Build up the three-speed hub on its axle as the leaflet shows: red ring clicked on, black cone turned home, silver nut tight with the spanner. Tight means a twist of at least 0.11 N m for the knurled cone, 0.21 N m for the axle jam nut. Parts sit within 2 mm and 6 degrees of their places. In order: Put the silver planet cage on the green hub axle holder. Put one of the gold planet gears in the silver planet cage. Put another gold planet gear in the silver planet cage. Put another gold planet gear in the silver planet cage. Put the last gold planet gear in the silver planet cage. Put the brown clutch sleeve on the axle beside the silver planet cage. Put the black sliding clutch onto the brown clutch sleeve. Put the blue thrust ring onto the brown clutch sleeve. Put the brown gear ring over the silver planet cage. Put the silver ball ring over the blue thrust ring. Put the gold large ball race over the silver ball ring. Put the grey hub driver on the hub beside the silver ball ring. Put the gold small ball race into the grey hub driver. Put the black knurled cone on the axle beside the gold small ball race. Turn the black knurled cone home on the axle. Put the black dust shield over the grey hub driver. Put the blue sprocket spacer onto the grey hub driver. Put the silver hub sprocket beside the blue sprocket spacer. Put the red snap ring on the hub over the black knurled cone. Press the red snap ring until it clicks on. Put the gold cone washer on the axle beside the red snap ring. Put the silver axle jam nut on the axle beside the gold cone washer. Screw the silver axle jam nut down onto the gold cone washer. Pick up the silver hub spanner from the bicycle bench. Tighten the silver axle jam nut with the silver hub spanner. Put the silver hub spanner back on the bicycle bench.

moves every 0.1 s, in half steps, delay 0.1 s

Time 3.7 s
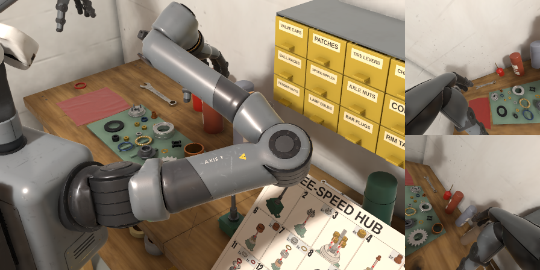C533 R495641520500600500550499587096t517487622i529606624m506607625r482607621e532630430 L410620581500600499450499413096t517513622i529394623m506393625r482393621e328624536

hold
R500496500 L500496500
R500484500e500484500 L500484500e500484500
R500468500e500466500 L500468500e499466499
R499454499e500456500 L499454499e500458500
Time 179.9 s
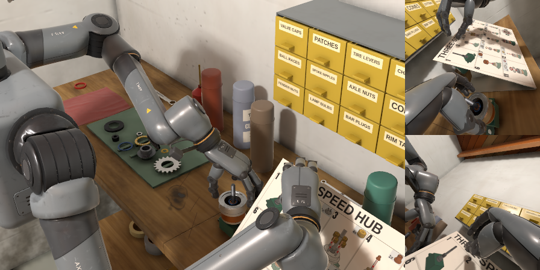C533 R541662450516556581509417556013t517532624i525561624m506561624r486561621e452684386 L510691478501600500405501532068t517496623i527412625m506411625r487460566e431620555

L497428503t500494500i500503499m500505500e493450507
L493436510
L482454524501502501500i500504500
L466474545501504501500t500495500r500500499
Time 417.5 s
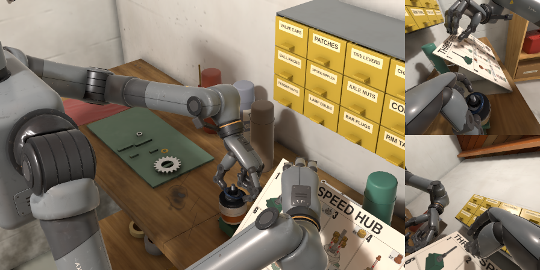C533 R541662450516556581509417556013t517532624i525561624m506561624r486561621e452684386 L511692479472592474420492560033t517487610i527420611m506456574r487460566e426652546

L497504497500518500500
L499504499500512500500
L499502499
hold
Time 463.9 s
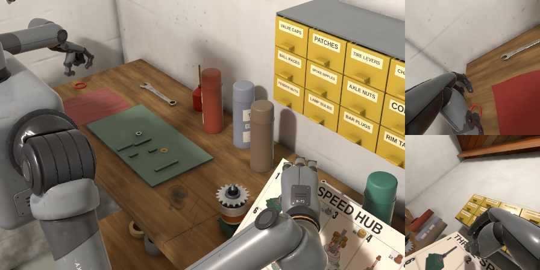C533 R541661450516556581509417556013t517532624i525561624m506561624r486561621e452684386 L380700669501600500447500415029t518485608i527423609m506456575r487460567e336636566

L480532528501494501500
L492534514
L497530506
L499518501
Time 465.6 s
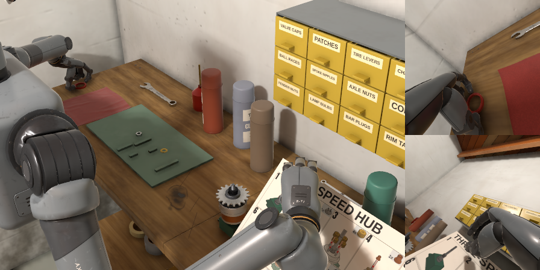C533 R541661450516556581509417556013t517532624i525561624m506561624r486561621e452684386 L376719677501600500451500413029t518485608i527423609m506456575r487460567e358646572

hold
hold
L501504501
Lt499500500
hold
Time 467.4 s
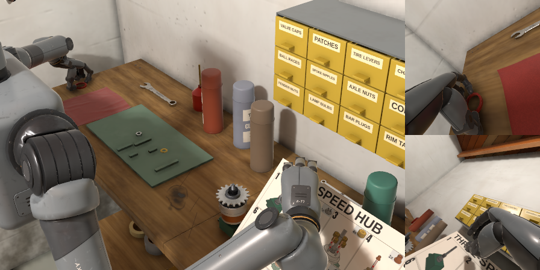C533 R541661450516556581509417556013t517532624i525561624m506561624r486561621e452684386 L376719677500600500451500413024t517482608i526426609m506456575r487460567e358646572

Lt501496499i500504498m500500497r500500497
hold
Lt501495500i500505499m500500497r500500497
Lt501496500i500504500m500500497r500500497
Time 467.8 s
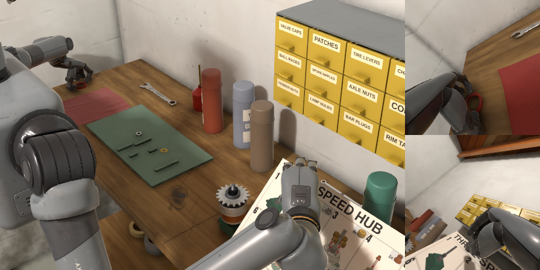C533 R541661450516556581509417556013t517532624i525561624m506561624r486561621e452684386 L376719677500600500451500413024t517481607i526427608m506456572r487460564e358646572

Lm500500497
Lm500500497r500500497
L500496500
L500488500i500504499m500500497r500499498
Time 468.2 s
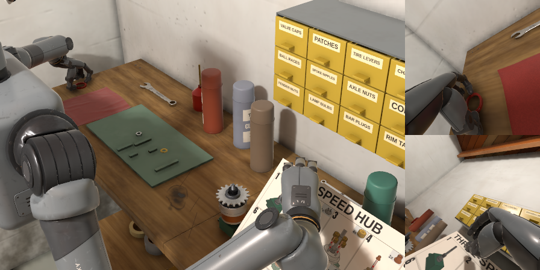C533 R541661450516556581509417555013t517532624i525561624m506561624r486561621e452684386 L376719677500600500451500413024t517481608i526427609m506456569r487460561e358646572

L500476500
L500464500t500495499i500505499r500499499
L500454497
L503442494t500494499i500505498m500499498r500499498
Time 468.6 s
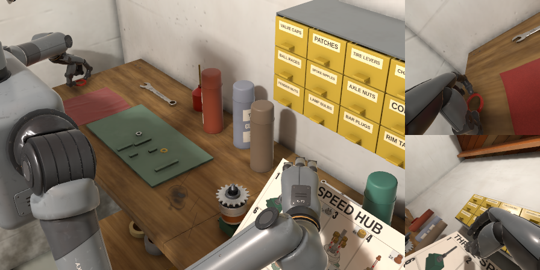C533 R541661450516556581509417556013t517532624i525561624m506561624r486561621e452684386 L376714677500600500451500413023t518481608i526427609m506456566r487459559e354645571

L510440484500502500500e448470490
L521448467500508500500e439464485
L538462445499512499500
L554476426499516499500
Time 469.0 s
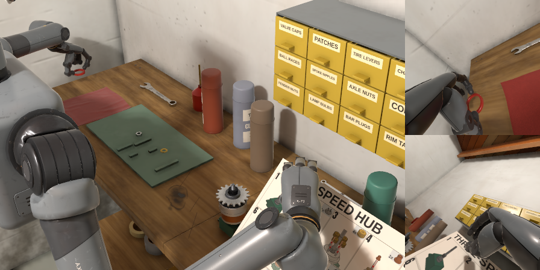C533 R541661450516556581509417556013t517532624i525561624m506561624r486561621e452684386 L378702674500600501449500414023t517481608i526427609m506455564r487458557e342638569

L563484414499518499500
L565488409499518499500
L565488409499518499500
L565490409499520499500
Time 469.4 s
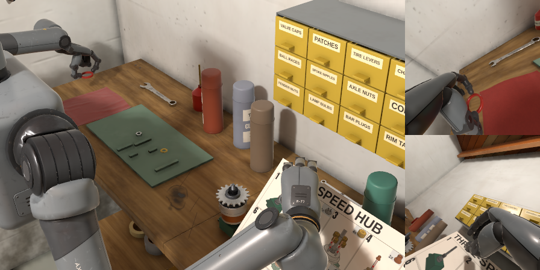C533 R541661450516556581509417555013t517532624i525561624m506561624r486561621e452684386 L391698656500600500439500421023t517481608i526427609m506455564r487458557e329631563

L565488409499520499500
L563488411500518500500
L563488411500518500500
L563488411499518499500e491488494
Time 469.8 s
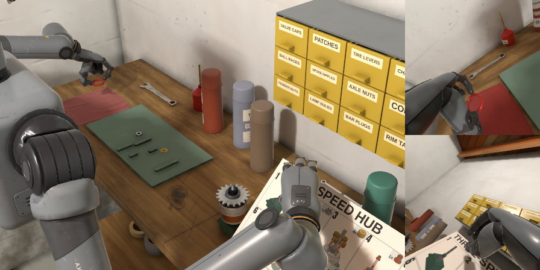C533 R541661450516556581509417556013t517532624i525561624m506561624r486561621e452684386 L404695635500600500428500430023t517481608i526427609m506455564r487458557e323626559

L563488411499520499500e499492499
L563488411497520500500e500498500
L565486412499518499500e504498504
L563490411500518500500
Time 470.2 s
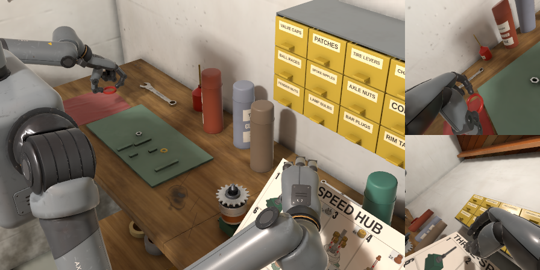C533 R541661450516556581509417556013t517532624i525561624m506561624r486561621e452684386 L418693616500600500419500441023t517481608i526427609m506455564r487458557e322625558

L562486412500518500500
L563488411497518500500
L563488411499518499500
L562488412500518500500
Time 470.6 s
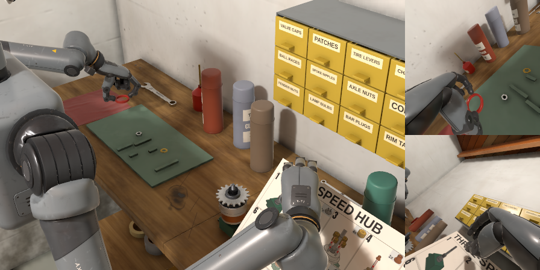C533 R541661450516556581509417556013t517532624i525561624m506561624r486561621e452684386 L432690596500600500412500453023t517481608i526427609m506455564r487458557e325626560

L563488411500518500500
L563488411499520499500
L563488411499520499500
L563488411499518499500
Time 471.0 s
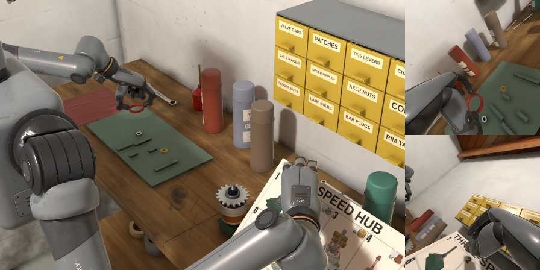C533 R541661450516556581509417556013t517532624i525561624m506561624r486561621e452684386 L445688576500600500406500466023t517481608i526427609m506455564r487458557e332631565

L562488412499518499500
L563486411500518500500
L563486411500518500500
L563488411499518499500
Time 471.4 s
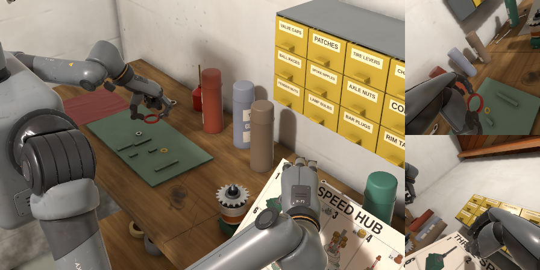C533 R541661450516556581509417556013t517532624i525561624m506561624r486561621e452684386 L459685556500600500402500479023t517481608i526427609m506455564r487458557e346643569

L563488411499518499500
L563488411500518500500
L563488411500518500500
L563488411499518499500
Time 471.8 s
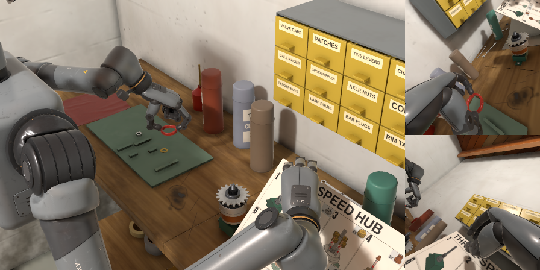C533 R541661450516556581509417556013t517532624i525561624m506561624r486561621e452684386 L472682536500600500400500493023t517481608i526427609m506455564r487458557e367653570

L563486411499518499500
L563486411500518500500
L563488411500518500500
L563488411499518499500
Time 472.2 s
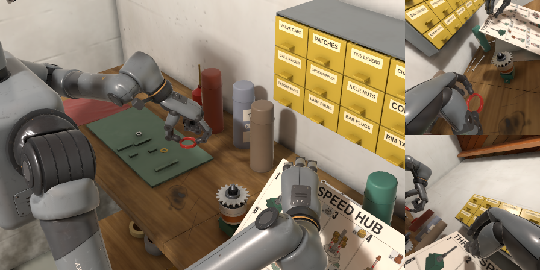C533 R541661450516556581509417556013t517532624i525561624m506561624r486561621e452684386 L486680516499600500400499506023t517481608i526427609m506455564r487458557e390657566

L562488412499518499500
L559490415499518499500e583486464
L558492419499518499500
L556496423499516499500
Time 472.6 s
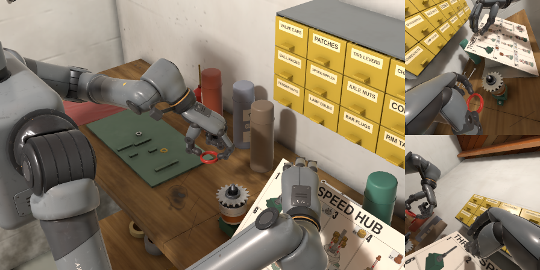C533 R541662450516556581509417556013t517532624i525561624m506561624r486561621e452684386 L499677496499600500402499520023t517481608i526427609m506455564r487458557e410656558

L548502435499512499500
L535508450499510499500
L521520470500508497500
L508536489
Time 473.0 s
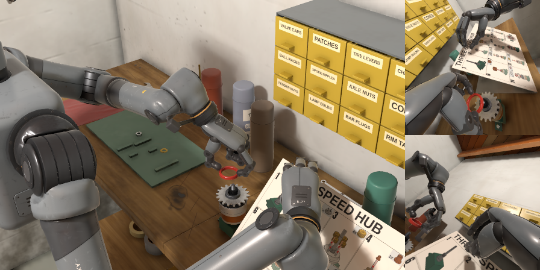C533 R541662450516556581509417556013t517532624i525561624m506561624r486561621e452684386 L510678481499600500405499530023t517481608i526427609m506455564r487458557e423653549

L501544499499500499500
L500540500
L500526500
hold
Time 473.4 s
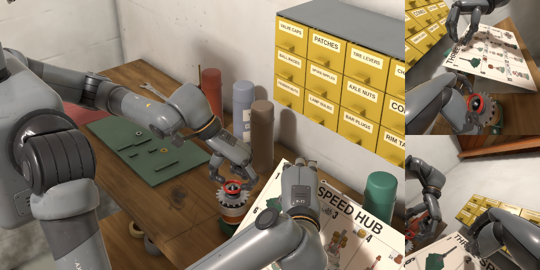C533 R541661450516556581509417556013t517532624i525561624m506561624r486561621e452684386 L511686479500600500405500532023t517481608i526427609m506455564r487458557e422656547

hold
hold
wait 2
L500502500506500497500
L499504501510500496500
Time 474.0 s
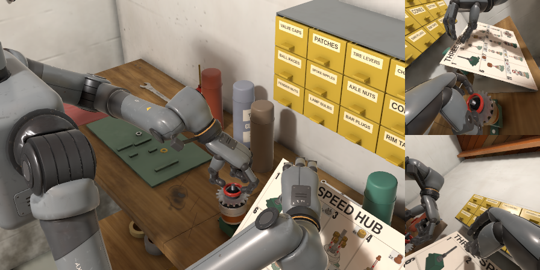C533 R541661450516556581509417556013t517532624i525561624m506561624r486561621e452684386 L511687479500600500405500532023t517481608i526427609m506455564r487458557e422657547

L499504499
L500504500503500500500
Lt502494498m500500499r500499499
L500502503
